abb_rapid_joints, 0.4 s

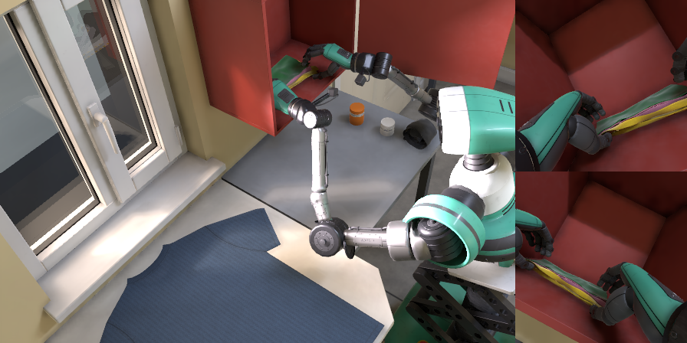R joints 87 22 -35 105 19 -70 43, 682 -46 1128, 71 28 -65, 67 4 74, 38, tips 15 21 125, 21 74 125, 4 73 125, -13 73 121, -28 75 109. L joints 83 23 -27 102 17 -69 37, 714 125 1128, 74 -19 -65, -66 -4 -75, 35, tips 15 -22 124, 21 -72 125, 4 -72 125, -12 -72 121, -27 -74 109. Torso joints 113. Base. Camera -142 1064 2169, 48 -48 -73, -77 -63 -9
T_ROB_R: MoveAbsJ [86.9,21.6,-35.0,104.8,19.1,-69.8,43.0], vmax, fine, tool0;
T_ROB_R: g_MoveTo 37.6;
T_ROB_R: Set_thumb [15.1,20.6,124.7];
T_ROB_R: Set_index [21.3,73.6,125.1];
T_ROB_R: Set_middle [3.6,72.8,125.3];
T_ROB_R: Set_ring [-12.7,73.4,121.5];
T_ROB_R: Set_little [-27.6,75.3,109.4];
T_ROB_L: MoveAbsJ [83.3,23.3,-27.2,101.8,16.5,-69.0,37.5], vmax, fine, tool0;
T_ROB_L: g_MoveTo 34.9;
T_ROB_L: Set_thumb [14.9,-21.9,124.2];
T_ROB_L: Set_index [21.0,-71.8,125.4];
T_ROB_L: Set_middle [4.0,-71.9,125.2];
T_ROB_L: Set_ring [-12.4,-72.2,121.2];
T_ROB_L: Set_little [-27.1,-74.1,109.4];
Set_torso [113.0];
Set_base [0.0,0.0,0.0];

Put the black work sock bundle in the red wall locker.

T_ROB_R: g_MoveTo 37.4;
T_ROB_R: Set_thumb [15.3,20.7,124.7];
T_ROB_R: Set_index [21.2,73.6,125.1];
T_ROB_R: Set_middle [3.6,72.9,125.3];
T_ROB_R: Set_ring [-12.6,72.6,121.4];
T_ROB_R: Set_little [-27.6,75.1,109.4];
T_ROB_L: MoveAbsJ [82.7,24.3,-26.2,105.4,19.0,-71.9,37.0], vmax, fine, tool0;
T_ROB_L: g_MoveTo 38.2;
T_ROB_L: Set_thumb [14.8,-19.4,124.2];
T_ROB_L: Set_index [21.0,-73.0,125.4];
T_ROB_L: Set_middle [4.0,-73.4,125.2];
T_ROB_L: Set_ring [-12.3,-73.4,121.2];
T_ROB_L: Set_little [-27.1,-76.1,109.4];
Set_base [-0.1,0.1,0.0];
